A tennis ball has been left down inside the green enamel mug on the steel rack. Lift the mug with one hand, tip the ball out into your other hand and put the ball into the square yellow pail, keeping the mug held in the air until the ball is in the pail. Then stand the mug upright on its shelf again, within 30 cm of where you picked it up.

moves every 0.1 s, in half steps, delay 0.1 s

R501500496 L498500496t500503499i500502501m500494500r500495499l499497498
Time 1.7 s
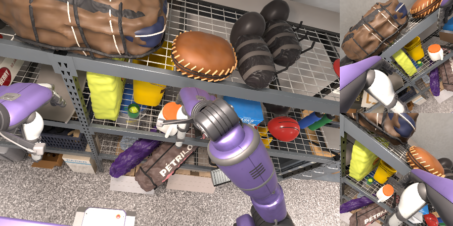C558 R546678350500600500507500600168t526481716i537682718m507683719r478684713l451681680e623674253 L430668327500600500494500400168t526519716i537318718m507317719r478316713l451319680e322650270

Lt498519493i501494498m500485497r498486495l496496498
R498496496 Lt497528488i501494498m500485497r498486495
L501498496t498524489m500485496r498486495l497496498
R498498496 Lt499514492i500498499m500485495r498486494l499496497
Lt499511493i500498499m500486495r499486494l499496497
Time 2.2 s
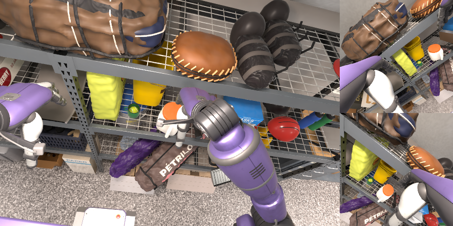C558 R546678350500600500507500600168t526481716i537682718m507683719r478684713l451681680e623674253 L430668327500600500494500400168t524544706i538312716m507297715r476297707l447315678e321650270

Lt499508495i500496498m500490497r499488494l498493495
Lm500494499r499492496l497490493
Lm500495499r499495497l497491493
Lm500495499
Lm500495499r500499500
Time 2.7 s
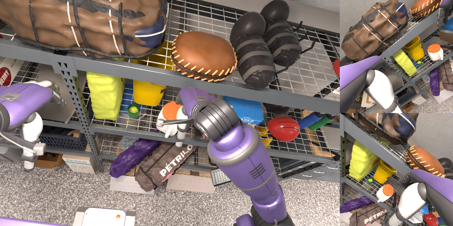C558 R546678350500600500507500600168t526481716i537682718m507683719r478684713l451681680e623674253 L430668327500600500494500400168t523553700i537315717m507282711r474281699l444303669e321650270

Lm500495499l500500501
Lm500495499
Ll500500501
hold
hold
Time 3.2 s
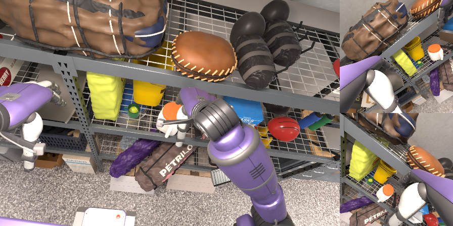C558 R546678350500600500507500600168t526481716i537682718m507683719r478684713l451681680e623674253 L430668327500600500494500400168t523553700i537315717m507274709r474281699l443302668e321650270

L500496492l500498498
hold
Ll499497497
hold
hold
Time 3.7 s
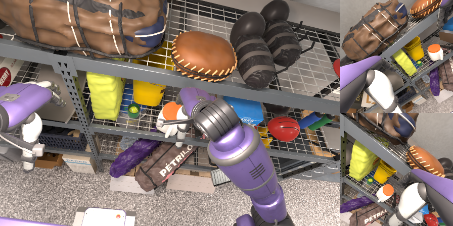C558 R546678350500600500507500600168t526481716i537682718m507683719r478684713l451681680e623674253 L430668326500600500494500400168t523553700i537315717m507274709r474281699l444305670e321650269

Ll499496497
Ri501500500r500497500
Ri502500500m501500500r500466500l501486507 Ll499496497
Ri504500500m503500500r501411475l506438509 Ll500499499
Rm504500500r504396424l512396474
Rr504436411l511411424
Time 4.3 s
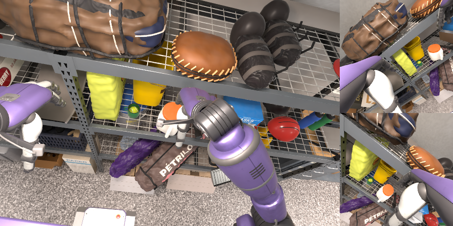C558 R546678350500600500507500600168t526482716i539682718m508683719r478635709l453654690e623674253 L430668326500600500494500400168t523553700i537315717m507274709r474281699l443302668e321650269

Rr502481444l506460425 Ll499497498
Rr501499484l500497456
Rr501500496l501501491 Ll499499499
R498500496t500504501i500493501m500496500r500501493l501502494 L501504499499500499500l500501501
R494514500503504503500t500512502i500485501m500488500 L500530508494498492500
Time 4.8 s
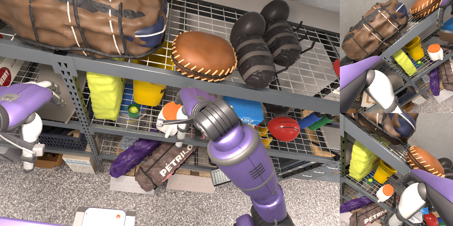C558 R546678350500600500507500600168t526481716i541682718m511683719r483569622l463567608e623674253 L430668326500600500494500400168t523553700i537315717m507274709r474281699l443301667e321650269

R487528505507508507500t500512501i501486500m500488500l500501497 L502562521488496481500
R482544513509510511500t500513500i501489500m500488500 L501594534479494470500e438564573
R478552521509512511500t500510500i500488500m500488500 L502612542473494464500e424582579
R477556522509514511500t500512500i500489500m500488500 L502618542470492462500l500499499e421594582
R475556524509514511500t500510500i500496500m500489500 L504616539470492459500e422602578
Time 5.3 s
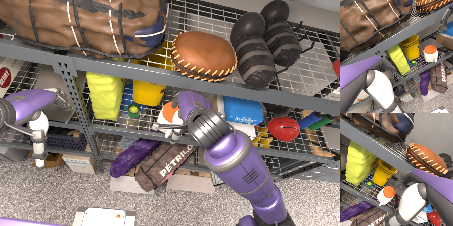C558 R542687354494600507515494599137t527500718i542661720m511665719r482570616l463568604e628679252 L433686332518598488496488401168t523553700i537315717m507274709r474281699l443302668e309661279

R478552524507514510500t500504500i500498500m500495500 L506610535472490460500e424604571
R480550525507512510500t500499500m500499500 L506610532473490461500l499497498e430606564
R477550528509512511500t500504500i500496500m500498500r500501498l500500498 L506610532472490463500e436608555
R479554529507514510500t500502500i500499500m500499500r500500499l501500500 L507610534472488463500l500499499e440612548
R479552529507514510500t500505500i500497500m500497500r500500498l501500499 L508606532472488463500l500501501e445612542
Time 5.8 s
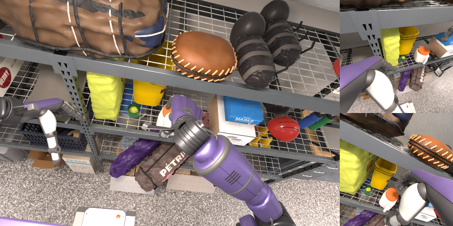C558 R536702362487598516528488595120t527508718i541654719m511655719r482570616l463568604e631683254 L437716341551579466494463407168t523553700i537315717m507274709r474281699l443301667e287686292

R476550529507514510500t499500500i500501500m500499500r500500501l501500501 L508606529472486463500e449610535
R477550528507514510500l500500501 L510608528472484463500l500501501e452612529
R479550529507514510500t500499500m500501500 L512606525473484464500e459608524
R480550531507514510500 L512608525473484464500l500500499e467604521
R479550532507514510500 L514606524472482466500e472600518
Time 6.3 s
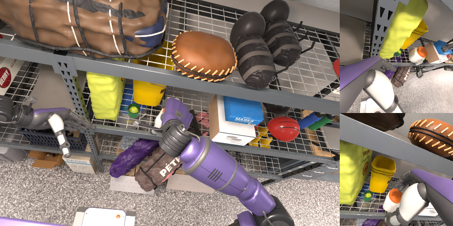C558 R530716372481595525542485589117t526510718i541653719m511653719r482570616l462568604e631685258 L442742349577546455486443419168t523553700i537315717m507274709r474281699l443302668e272714298

R479550532507514510500 L512606522472480466500l499497498e479598516
R477548531507514510500 L514606521472478469500l499496497e485594516
R477548531507514510500 L516606518472476469500e492590517
R479548532507512510500 L518604516471476470500l499498498e501578520
R480544531507512510500 L516596512473476473500l500499499e502572518
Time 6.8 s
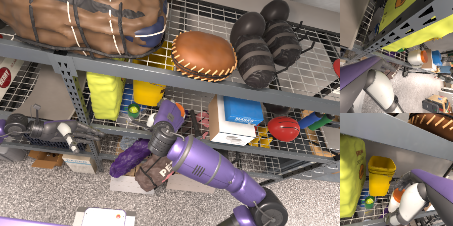C558 R524730382477591535556483581117t526510718i541654719m511654719r482570616l462568604e627686266 L448768356591506460475430433168t523553700i537315717m507274709r474281699l443302668e265740299

R483542528506512508500 L515588511475476477500l500498498e506572520
R484538523506510508500e480508539 L514580508477478481500l499496497e512566522
R484536520505508507500e476516546 L514576505478480482500e516564523
R485532522505510507500e478518550 L514570505480480484500l499498498e519568520
R485532525506510508500e474516552 L517570505478478485500l500502501
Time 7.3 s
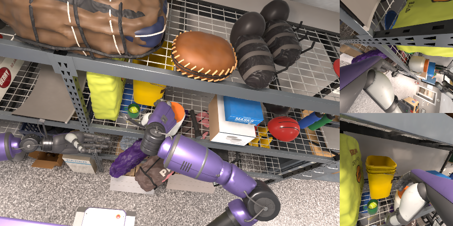C558 R519742391473587542565484574117t526510718i541654719m511654719r482570616l462568604e623687273 L453788360594476478467424444168t523553700i537315717m507274709r474281699l443301667e265761302

R484538526506510508500e474518552 L517572502477478484500
R484538526505510510500e471520555 L520574502477476481500
R481544529506512511500e467522559 L523580502472472480500l501501501e538592521
R480548533508512512500e464526562 L525582499471470479500e546586526
R479552535508514512500e462528565 L525582496469468480500e554582530
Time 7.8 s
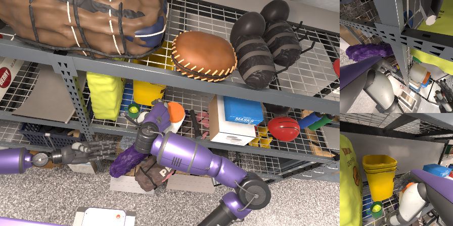C558 R514752400471582549573486567117t526510718i541654719m511654719r482570616l462568604e618689283 L458806364590457503463420452168t523553700i537315717m507274709r474281699l443303668e270784304

R480550533506514511500 L525578496469468480500l500499500e559582530
R480548533507512510500 L524572495470468483500e565578530
R480548533509512511500 L525564493468466484500
R479552532508512512500 L527558492467466486500
R480552533506512514500 L528552490468466484500
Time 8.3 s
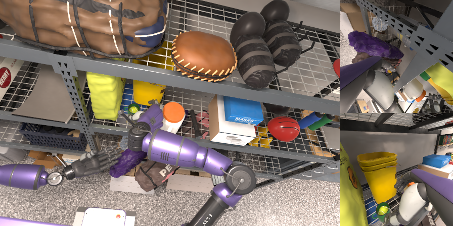C558 R508765411469575558582491556117t526510718i541654719m511654719r482570616l462568604e610694296 L463825367574446541460417461168t523553700i537315717m507274709r474281699l444302668e284807309

R480546531505510513500e464540554 L526546489468466484500
R484542526506510511500e467536548 L524538489470466486500
R487534520506508508500e472540545 L521528486473468488500
R489530515503508508500e481556545 L519520488475472488500
R492524512502506507500e487560540 L515512489480478489500
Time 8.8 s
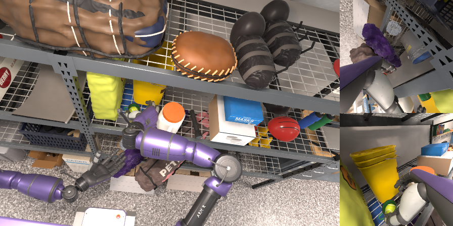C558 R504778420467569565588497547117t526510718i541654719m511654719r482570616l462568604e602702307 L467837367549453573460413471168t523553700i537315717m507274709r474281699l444302668e307829312

R492520509502504504500e490554534 L511508491486484492500
R496508504 L505500494491490495500
hold
hold
hold
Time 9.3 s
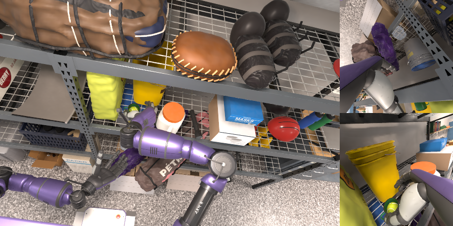C558 R502782423468567567590500544117t526510718i541654719m511654719r482570616l462568604e601710311 L469839367536460584459412476168t523553700i537316717m507274709r474281699l444302668e319838312

hold
hold
R497496494 L501498499
R498494493
hold
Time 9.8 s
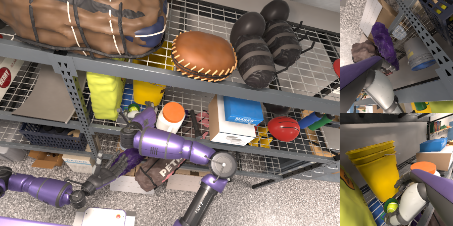C558 R502782423467567567590500544117t526510718i541654719m511654719r482570616l462568604e602710311 L469839367536460584459412476168t523553700i537316717m507274709r474281699l444302668e319838312

hold
R499502499i500499500m500499500
R492524506t500508500i500491500m500491500e493558531
R488550513t500511500i500488500m500488500e496600545
R488570522t500511500i500489500m500489500e495622550
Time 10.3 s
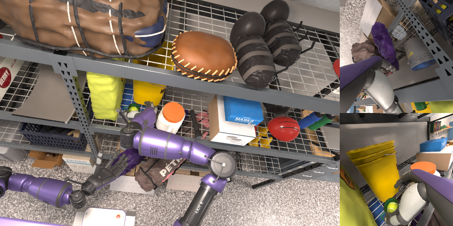C558 R501783423467567566589500545113t527512718i542651719m511651719r482570616l462568604e602713313 L469839367536460584459412476168t523553700i537316717m507274709r474281699l444302668e319837312

R488570525t500503500i500495500m500495500e495626544
R489558517t500502500m500498500e491598533
R492544509t500500499i500499500m500499500r500500499l501500500e490574523
R494522503t500507499i500495499m500495499r500501496l501500497e492548514
R499510499t500501500i500499500m500499500r500500499l501500500e495528509
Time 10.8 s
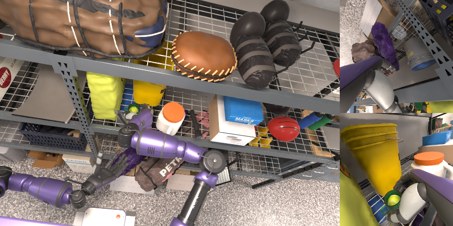C558 R499799428468568566590500544092t527522718i541640719m511641719r482570616l463568604e601736321 L469839367536460584459412476168t523553700i537316717m507274709r474281699l444302668e319837312

Rt500500501i500501500m500501500r500500501
hold
hold
hold
Rt500505499i500495500m500495500
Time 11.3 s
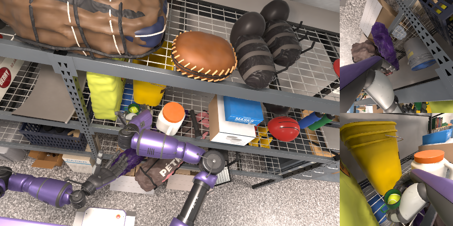C558 R499800429467567567590500544090t526523718i541639719m511640719r483570616l463568604e601738321 L469839367536460584459412476168t523553700i537316717m507274709r474281699l444302668e319837312

R500498497
Rt500505500i500495500m500495500
Rt500504500i500495500m500495500
Rt500504500i500495500m500495500
Rt500499500i500495500m500495500
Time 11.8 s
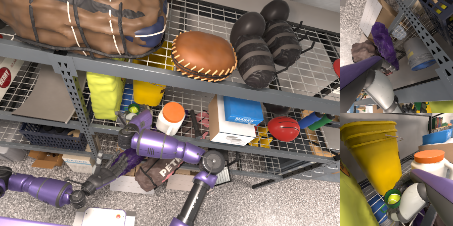C558 R499800429467567567590500544078t527529718i541633719m511633719r483570616l463568604e601738321 L469839367536460584459412476168t523553700i537316717m507274709r474281699l444302668e319837312

Ri500500501m500495500
Ri500501500m500495500
Rm500495500
Rt500507499i500495499m500498499r500500499l500500499
Rt501520498i499489499m500494498r500501495l500501496
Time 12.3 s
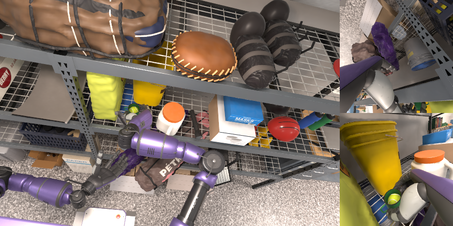C558 R499800429467567567590500544074t527528718i542631719m511626719r483570616l463568604e601738321 L469839367536460584459412476168t523553700i537316718m507274709r474281699l444302668e319837312

Rt502532494i498484497m500488496r500500495l501501495
Rt502534494i498484497m500485496r500500495l501501496
Rt502534493i498482496m499483495r500501495l501501496
Ri498482497r500501495l501501496
Rr500501495l501501496
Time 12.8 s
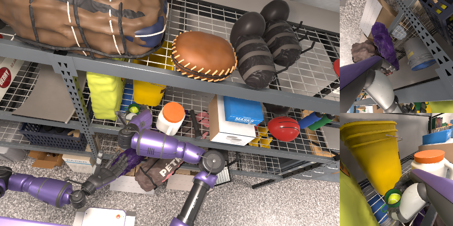C558 R499800429467567567590500544068t526532717i541627719m511626719r483571609l463570598e601738321 L469839367536460584459412476168t523553700i537316718m507274709r474281699l444302668e319837312

Rm500483495r500501495l500501496
Li500494498
Rr499501495l500501496
R500492497 Li501494498
R500484497r499502497l500501497
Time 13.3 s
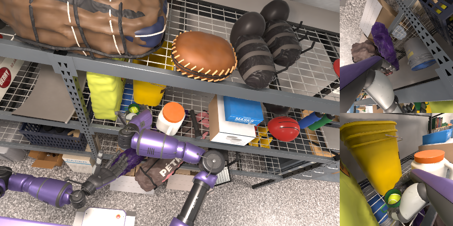C558 R499800429467567567590500544068t526532717i541627719m511626719r483572601l462572592e601738321 L469839367536460584459412476168t523553700i537312716m507274709r474281699l444302668e319837312

R500470497 Li500499500
R498458496t503534493r500503498l500501499 Li500502501
R498448496e494484500 Li500501500
R498448496e490484502
R500460497e492494503 Li500502500
